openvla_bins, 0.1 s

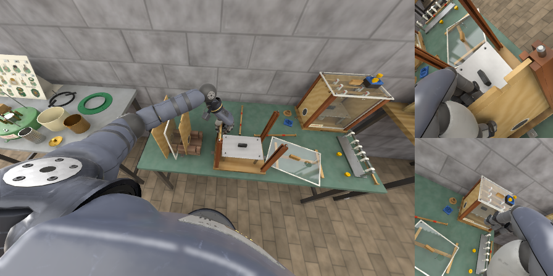R 491 -102 244, 0 55 83, 36 -78 52, 96, tips 15 -12 123, 21 106 124, 4 106 125, -13 107 122, -28 104 102. L 72 -33 699, -14 55 82, -97 -25 0, 11, tips 15 -31 125, 21 -57 124, 3 -57 123, -12 -71 122, -28 -74 110. Base. Head 21 56. Camera 1528, 0 -55 -83

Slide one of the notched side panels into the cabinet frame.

128 128 128 128 128 128 255 128 128 128 128 128 128 128 128 128 128 128 128 128 128 128 128 128 128 128 128 128 27 128 128 128 128 128 128 129 128 129 128 130 128 128 129 128 128 128 128 128 128
